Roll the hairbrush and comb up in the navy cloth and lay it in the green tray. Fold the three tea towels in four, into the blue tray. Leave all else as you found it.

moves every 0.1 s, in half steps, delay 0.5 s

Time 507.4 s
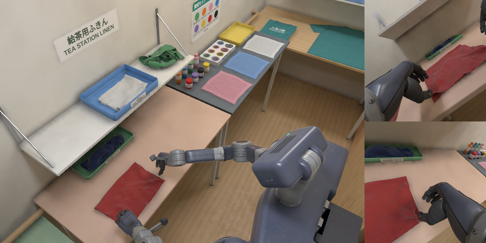C546 R471799456471595485480509598036t515521624i521573626m504572625r487573622l472575609e570755449 L441800389472587540564548440031t515476624i521430625m504430625r488430622l473429609e502768280

hold
hold
Le492494499
Le473482491
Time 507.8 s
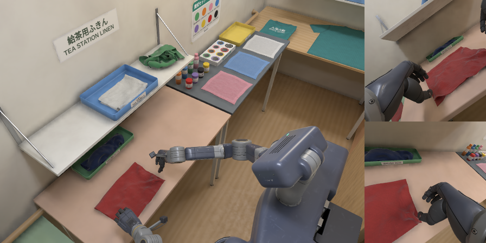C546 R471797456471595485480509598036t515521624i521573626m504572625r487573622l472575609e569754450 L441798389472587540564549440031t515476624i521430625m504430625r488430622l473429609e501768279

Le456468486
Le450460486
Le448456489
Le448452494
Le449450498
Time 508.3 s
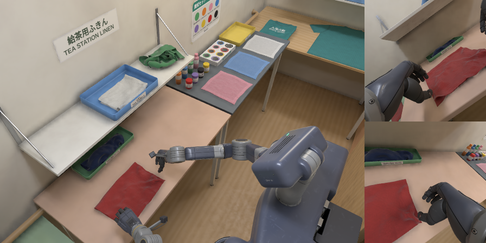C546 R471797456471594485480509598036t515521624i521573626m504572625r487573622l472575609e569754450 L441798389472587541564549440031t515476624i521430625m504430625r488430622l473429609e498766278

L501500498e447448502
Le448444507
Le448442511
Le460452514
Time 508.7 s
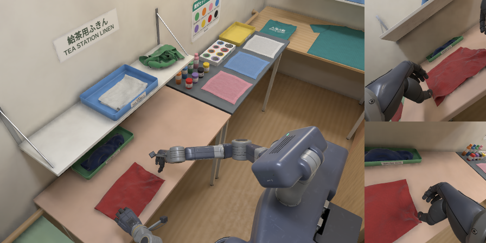C546 R471797456471595485480509598036t515521624i521573626m504572625r487573622l472575609e569754450 L441798389472587541564549440031t515476624i521430625m504430625r488430622l473429609e487757276

L503498499
hold
hold
hold
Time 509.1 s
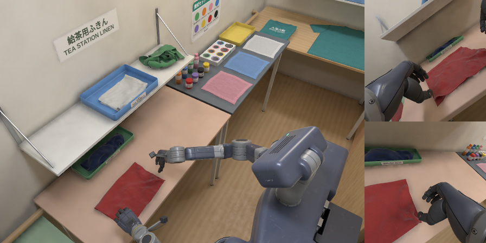C546 R471797456471595485480509598036t515521624i521573626m504572625r487573622l472575609e569754450 L441798389472587541564549440031t515476624i521430625m504430625r488430622l473429609e477745277

R502496496502494501500t500499500i500501500m500502500r500501500l500502500 L506494500498498499500t500501500i500499500m500498500r500498500l500497500
R500492494504488502500t500495500i500504500m500505500r500505500l500505500 L511490500498496499500t500507500i500493500m500492500r500492500l500492500
R501488492506480502500 L515486500496494498500i500493500
R500484489508474501500i500503500 L521484502495492496500l500495500
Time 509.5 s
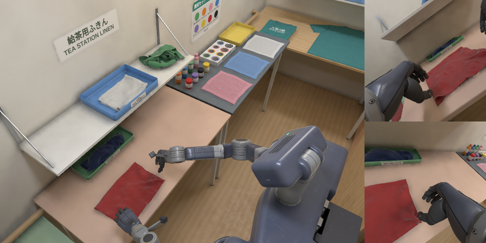C546 R471797456471595485480509598036t515521624i521573626m504572625r487573622l472575609e569754450 L441798389472587541564549440031t515476624i521430625m504430625r488430622l473429609e474742277

R498482488508472501500 L523482503495490496500
R499482487508472501500e509488515 L522482500494490498500t500501500e483486519
R501484487508474501500e511486515 L522482500494490498500
R499482487508472501500 L522482500493490495500
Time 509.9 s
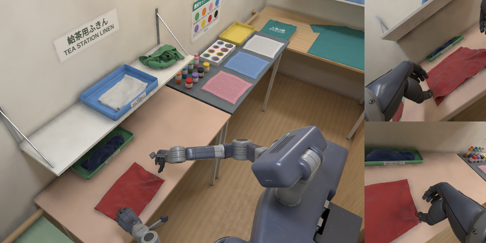C546 R471796456471595485474507596042t515519624i521575626m504576625r487576622l472578609e571754450 L442797389472588539565548441039t515480624i521426625m504426625r488425622l472423609e473740278

R498482488508472501500 L521482502493492495500
R498484488508472501500 L522484500495492496500
R500484489508474501500 L523482501495490496500
R501482487508474501500 L523482501494490498500
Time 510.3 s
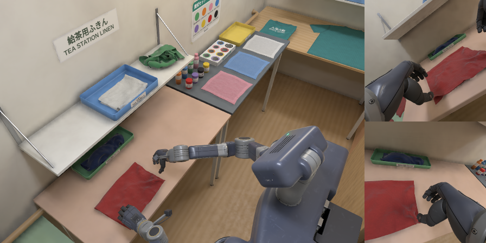C546 R470792453474595486452500588045t515517624i521577626m504577625r487578622l472580609e574752453 L447792389471590533571543445045t515483624i521423625m504423625r488422622l472420609e470738282

R499482487508472501500 L521482502494492498500
R498482488508472501500e507480516 L519484501495492496500
R499482487508472501500e504478517 L522482500495490496500
R499484487506472500500e505480515 L522482500494490498500
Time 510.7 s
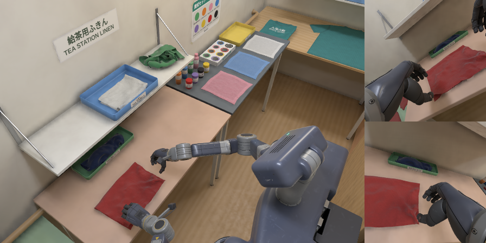C546 R470789451476596486437495577046t515517624i521577626m504577625r487578622l472580609e576750455 L451789389472592528576538448045t515483624i521423625m504423625r488422622l472420609e468737286

R499484487506474500500e504480512 L522482500494492498500e492496531
R498482488507474503500 L522484500493492495500
R499482487507472503500 L521482502495490496500
R499484487508472501500 L523482501495490496500
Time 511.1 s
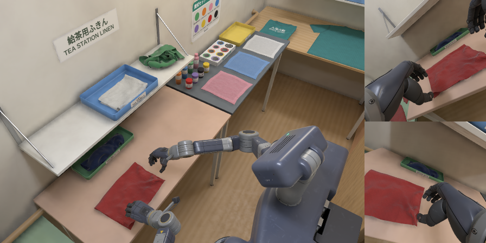C546 R469785448478597488422490562046t515517624i521577626m504577625r487578622l472580609e578746458 L455786389473594522581534452046t515483624i521423625m504423625r488422622l472420609e467738291

R499482487508472501500 L522484500495492496500
R499482487508474501500 L520484499494492498500
R498482488508474501500 L522482500493490497500
R499484487508472501500e495470513 L521482502493490495500
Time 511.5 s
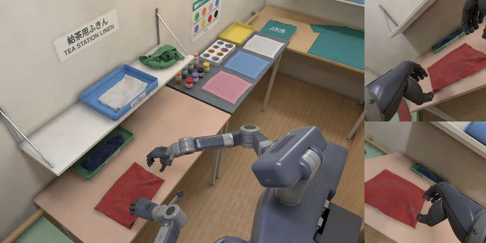C546 R468781445480597489410486541046t515517624i521577626m504577625r487578622l472580609e579742461 L460782390475595516585530457046t515483624i521423625m504423625r488422622l472420609e465738297

R499484487508472501500 L521484502495492496500
R499484487508472501500 L520484499494492498500
R499482487508472501500 L520482499494490498500
R499482487508474501500 L522482500495490496500
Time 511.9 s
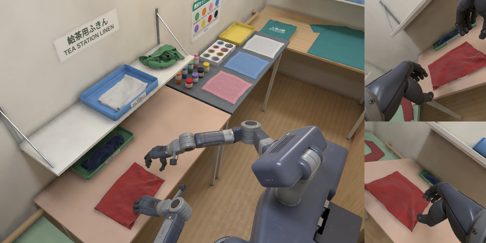C546 R468778443481598491404483523046t515517624i521577626m504577625r487578622l472580609e579737463 L464779390476597511588526461046t515483624i521423625m504423625r488422622l472420609e465739304

R499482487508474501500 L522482500495490496500e499494534
R500484485508472501500 L520484499495492496500
R499486487506474500500 L518484499494492498500
R500486489506478500500 L518486499494494498500
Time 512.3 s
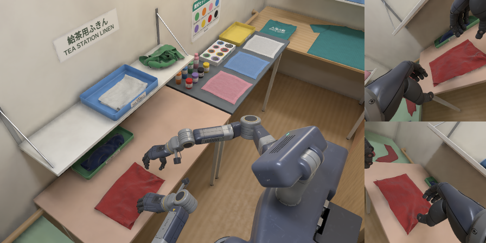C546 R467775440482598494402482500046t515517624i521577626m504577625r487578622l472580609e578731465 L468775390479598505592522466046t515483624i521423625m504423625r488422622l472420609e465739312

R501488492504484500500 L513490499496494498500
R501492492502490501500 L509494499
hold
R502500496502498501500 L503498499
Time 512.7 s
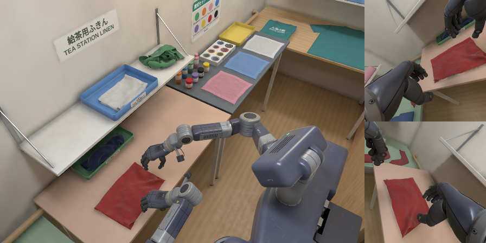C546 R467772438482598496404482479046t515517624i521577626m504577625r487578622l472580609e576729466 L473772390482598500594518472046t515483624i521423625m504423625r488422622l472420609e465739319

hold
hold
hold
hold
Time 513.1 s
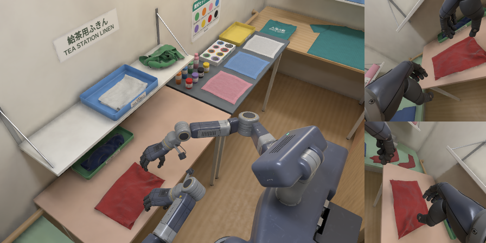C546 R466770437482598497407482468046t515517624i521577626m504577625r487578622l472580609e575729466 L475770390482598497595516475046t515483624i521423625m504423625r488422622l472420609e466739322

L502500496
L500500496
hold
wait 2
R501502498 L501502498
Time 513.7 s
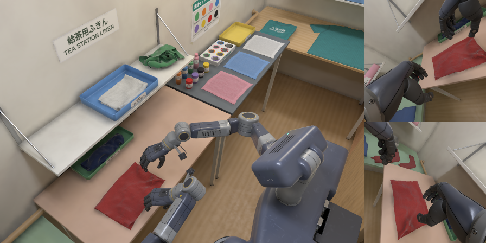C546 R466770436482598497407482468046t515517624i521577626m504577625r487578622l472580609e575729466 L475770390482598497595516475046t515483624i521423625m504423625r488422622l472420609e466739322

R501512498e497508501 L501514498e500512500
R503526499e497524501 L501528498e499528502
R503540499e498540499 L501540498e500542500
R501550498e497548497 L503550499e501546498
R501548498e497546497 L503550499e501544498
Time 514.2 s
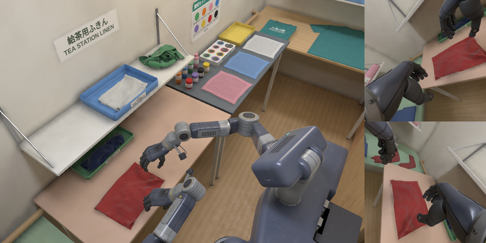C546 R466770437482598497407482468046t515517624i521577626m504577625r487578622l472580609e575729466 L475770390482598497595516475046t515483624i521423625m504423625r488422622l472420609e466739322

R502540496e496542498 L501540498e501542498
R502538496e498540499 L501538498e501540498
R501536498e498540499 L501536498e500538500
R503536499e498540499 L501536498e500538500
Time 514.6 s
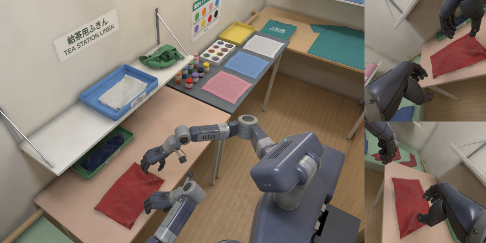C546 R466779437482598497407482468046t515517624i521577626m504577625r487578622l472580609e575736466 L475779390482598497595516475046t515483624i521423625m504423625r488422622l472420609e466747322

R503534499e498538499 L501536498e500538500
R501534498e496536500 L501536498e500536500
R501530498e496534500 L501530498e497534501
R501522498e496528500 L503520499e497528503
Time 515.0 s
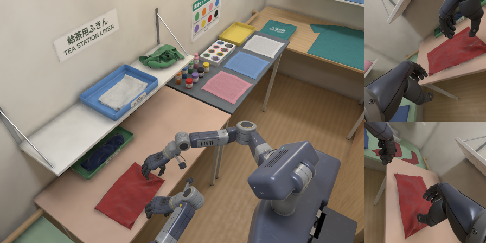C546 R466788436482598497407482468046t515517624i521577626m504577625r487578622l472580609e575746465 L475788390482598497595516475046t515483624i521423625m504423625r488422622l472420609e466756322

hold
hold
hold
hold
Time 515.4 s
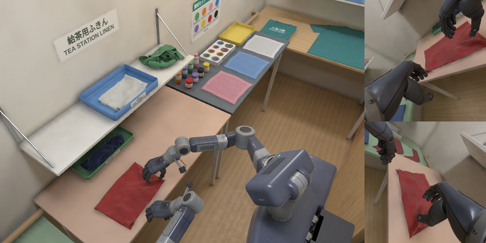C546 R466796437482598497407482468046t515517624i521577626m504577625r487578622l472580609e575754466 L475796390482598497595516475046t515483624i521423625m504423625r488422622l472420609e466764322

hold
B500499501
L501500498 B500495506
B501487514
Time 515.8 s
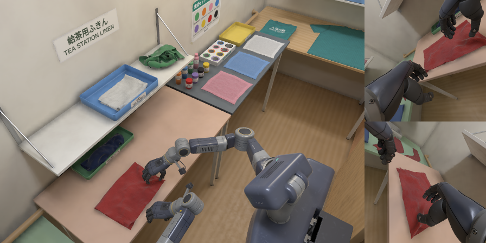C546 R466797437482598497407482468046t515517624i521577626m504577625r487578622l472580609e575755466 L475797390482598497595516475046t515483624i521423625m504423625r488422622l472420609e466766322

B503478522
B504470530
B506463538
B507456546
B508450552
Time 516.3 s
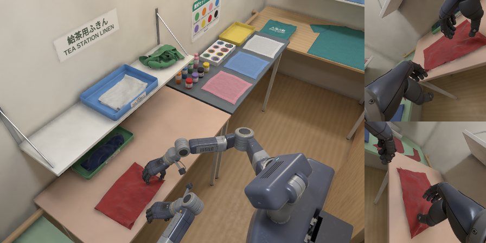C546 R465797436483598497408483466046t515517624i521577626m504577625r487578622l472580609e573755468 L475797389483598497596516477046t515483624i521423625m504423625r488422622l472420609e468766322

B509446557
B510442562
B511438565
B512435568
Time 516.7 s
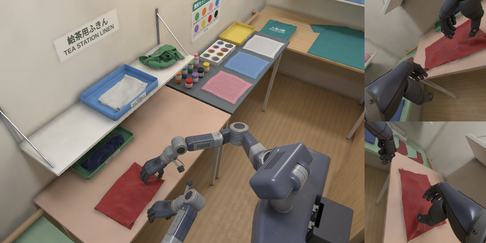C546 R463797437483598495411482457046t515517624i521577626m504577625r487578622l472580609e566755481 L477797392483598495598516486046t515483624i521423625m504423625r488422622l472420609e477766324

B512434569
B512434570
B512434569
B512436568
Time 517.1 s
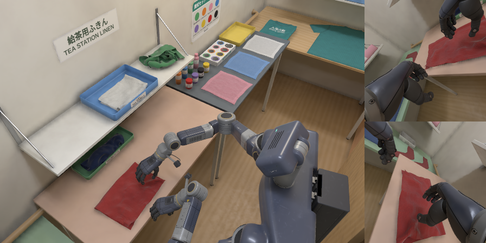C546 R457797438484598492420482442046t515517624i521577626m504577625r487578622l472580609e550755500 L479797396484598492599516504046t515483624i521423625m504423625r488422622l472420609e492766329

B511439565
B510443561
B509447556
B508452550
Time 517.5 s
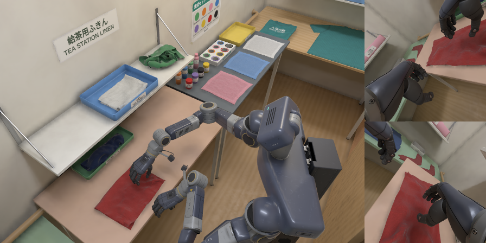C546 R450797438486598489435482426046t515517624i521577626m504577625r487578622l472580609e527755518 L480797401486598489595516525046t515483624i521423625m504423625r488422622l472420609e507766339

R503498497 B506458543
B505465536
B504473529
B503481521
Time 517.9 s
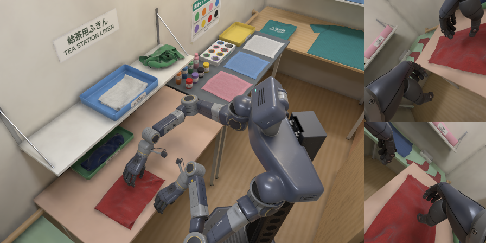C546 R444797436489598486450482415046t515517624i521577626m504577625r487578622l472580609e504755529 L481797406489598486589516543046t515483624i521423625m504423625r488422622l472420609e519766349

B501489512
hold
hold
hold
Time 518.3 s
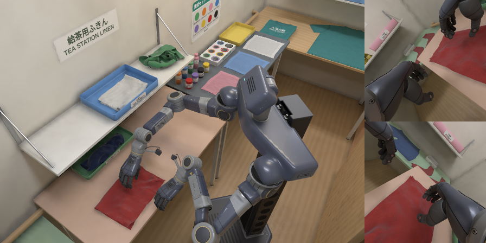C546 R440797434490598485461482409046t515517624i521577626m504577625r487578622l472580609e490755534 L480797409491598485583516554046t515483624i521423625m504423625r488422622l472420609e525766357

hold
hold
hold
hold
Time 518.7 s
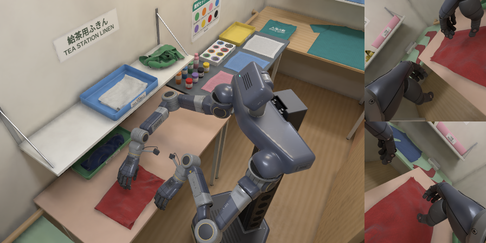C546 R439797433491598485464482408046t515517624i521577626m504577625r487578622l472580609e487755535 L480797410491598484581516556046t515483624i521423625m504423625r488422622l472420609e526766358

hold
R497504503503500499500 L495504502503500499500
R489510506503498497500 L484510507504502500500
R480518507505496498500 L471516512507504499500
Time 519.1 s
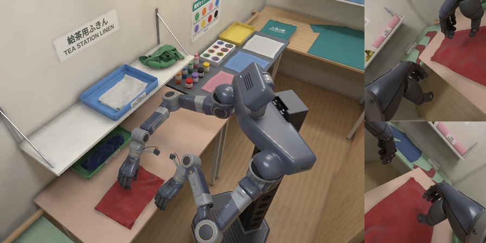C546 R439797433491598485464482408046t515517624i521577626m504577625r487578622l472580609e487755535 L480797410491598485581516556046t515483624i521423625m504423625r488422622l472420609e526766359

R474522511508496497500 L463520515508504497500
R471522512509496495500 L461520516508504497500
R471520512507496494500 L461518516510504498500
R471518512506496496500 L461518516510504498500
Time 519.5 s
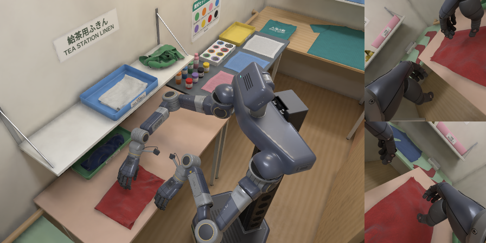C546 R438798434491599486464484408046t515517624i521577626m504577625r487578622l472580609e487755534 L479798410492599486581515557046t515483624i521423625m504423625r488422622l472420609e526766359

R469518513508496497500 L461518516510504498500e491498511
R469514513508496497500 L460516518508504497500e486494514
R467510512507498499500 L458512517503502497500
R467510512505498498500 L457510519503502497500
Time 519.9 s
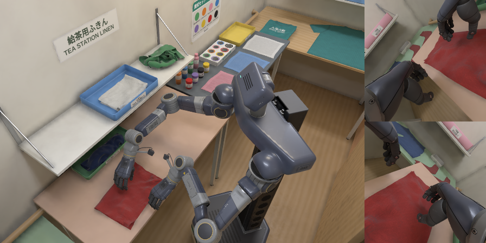C546 R432803436495599491467490406046t515517624i521577626m504577625r487578622l472580609e485756529 L471803414494599492583510555046t515483624i521423625m504423625r488422622l472420609e525768361

R471512512505498498500 L460512518503502497500
R476516510504498500500 L471520514503502497500
R484522508 L481524509
R493522506502500501500 L491522505
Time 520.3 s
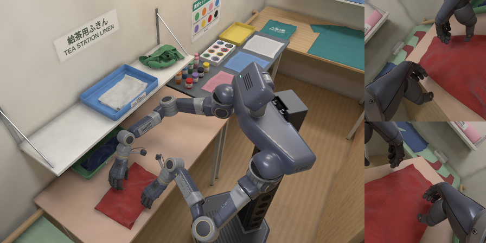C546 R425807439499600496470496405046t515517624i521577626m504577625r487578622l472580609e483756524 L462807418497600498585504553046t515483624i521423625m504423625r488422622l472420609e522767365

R499516502e499500491 L499516502500500500500
R502508501 L502508501
hold
hold
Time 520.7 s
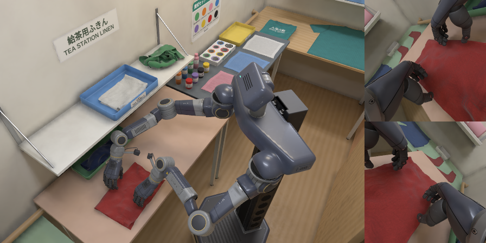C546 R419811442500600499471499404046t515517624i521577626m504577625r487578622l472580609e482756519 L453811422500600500586500552046t515483624i521423625m504423625r488422622l472420609e520767370

hold
hold
R503496499
R502496496
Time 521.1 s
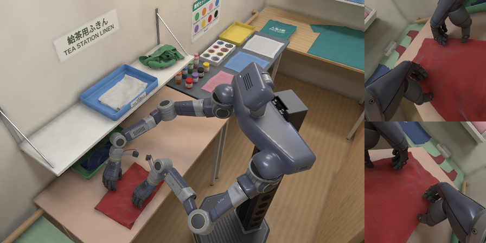C546 R418814443500600500471500404046t515516624i521577626m504577625r487578622l472580609e482756518 L452814422500600500586500552046t515483624i521423625m504423625r488422622l472420609e520768370

hold
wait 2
L503500499
R504502500 L503502499
R504506500
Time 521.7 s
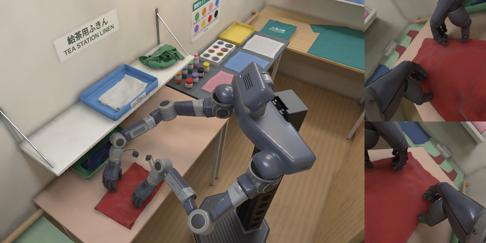C546 R418814442500600500471500404046t515516624i521577626m504577625r487578622l472580609e482756518 L453814422500600500586500552046t515483624i521423625m504423625r488422622l472420609e520768370

R502508501 L503502499
R502506501 L503502499
R503506499 L503502499
R503506499 L502502501
R504506500 L502502501
R504508500 L502502501
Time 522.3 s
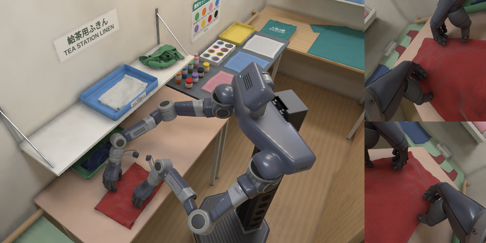C546 R418815442500600500471500404046t515516624i521577626m504577625r487578622l472580609e482757517 L453814422500600500586500552046t515483624i521423625m504423625r488422622l472420609e520768370

L501502498
L501502498
Ri499501500
Rt501501500m499501500
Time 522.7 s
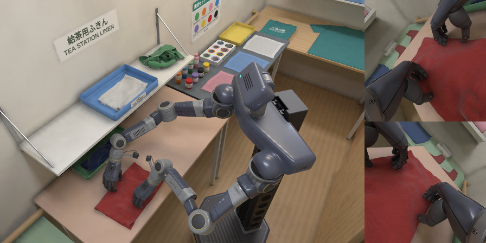C546 R418816442500600500471500404046t514516624i521577626m504577625r487578622l472580609e482757517 L453815422500600500586500552045t515483624i521423625m504423625r488422622l472420609e520769370

hold
Ri500501500
R502506501t501505500i500495500m500496500r500494500l500496500 Lt500495500i500505500m500505500r500505500l500506500
L502504501
Rm501495500r500494500l500496500 Lt500495500i500505500m500505500r500505500l500506500
Rt500505500i501495500m500496500r500494500l500496500 Lt500496500i500505500m500505500r500505500l500505500
Ri501495500m500496500r500494500l500496500 L501504498t500496500i500505500m500505500r500505500l500505500
Rt500505500i500495500m500496500r500494500l500496500 Lt500495500i500505500m500505500r500505500l500505500
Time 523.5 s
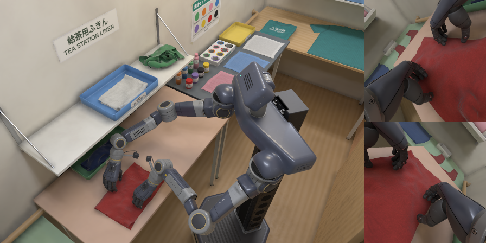C546 R418816442500600500471500404045t515516624i521577625m503577625r487576622l472579609e482757517 L453815422500600500586500552044t515483624i521424625m504424625r488423622l472422609e520769370

Rt500505500i500494500m500496500r500494500l500495500 L501506498t500495500i500505500m500505500r500505500l500505500
Rt500505500i500494500m500496500r500494500l500495500 Lt500495500i500506500m500505500r500505500l500505500
Rt501506500i500494500m500496501r500494499l500495500 Lt500494500i500506500m500505500r500505500l500505500
Rt501506500i500494500m500496501r500494499l500494500 L503504499t501494500i500506500m500505500r500505500l500505500
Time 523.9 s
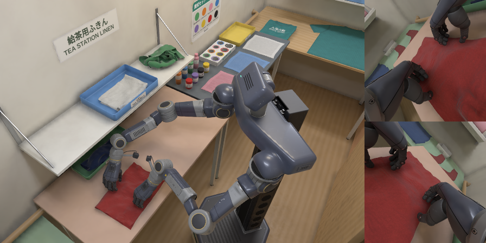C546 R418816442500600500471500404035t515520625i521570626m504571625r487568622l472573609e482757517 L453815422500600500586500552034t515479624i521431626m504430625r488431622l472430609e520769371

Rt500506500i500493500m500495500r500494500l500494500 Lt501493500i500507500m500505500r500505500l500505500
Rt500506500i500493500m500494500l500494500 Lt500493500i500507500m500506500r500505500l500505500
Rt500506500i500492499m500494500r500495500l500494500 Lt500493499i500508499m500506499r500506500l501505500
Rt500507500i499492499m500495500r500494500l501494500 Lt500493499i500509499m500506499r500506500l501505500
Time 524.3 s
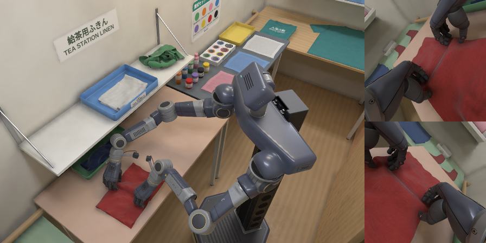C546 R418816442500600500471500404027t514523625i521566626m504566625r487561622l472568609e482757517 L453815422500600500586500552026t514477625i521435626m504435626r488436622l472435609e520769371

Rt500507500i499492499m500494500r500494500l501494500 L503506499t500493500i499508499m500506500r500506500l500505500
Rt500508499i500493499m500495500r500495500l500494500 Lt500494500i499508498m500505500r500506500l500505500
R502506501t500508499i500493498m500494499l500494500 Lt500493500i499507498m500505500r500506500l500505500
Rt500503499i500494498m500493499 Lt500495499i500506498m500506499l500504500
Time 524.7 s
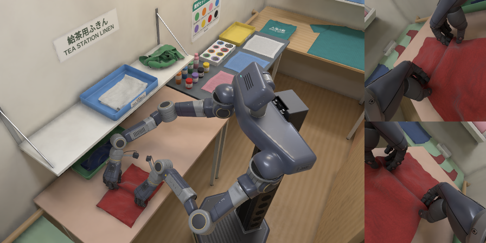C546 R418816442500600500471500404013t515530625i522558626m504558626r487554622l472559610e482758517 L453815422500600500586500552012t515470625i522443626m504442626r488443622l472442609e520769371

Lt500494498i500503499m500501499
R501508503t501511497i499497499m500497498 Lt501483495i499509497m500504498
Rt502523493i499492497m501496497 L503504499t503473489i498514494m500506496
Rt503533487i498487494m501493496 L503504499t504467486i498518492m501509496
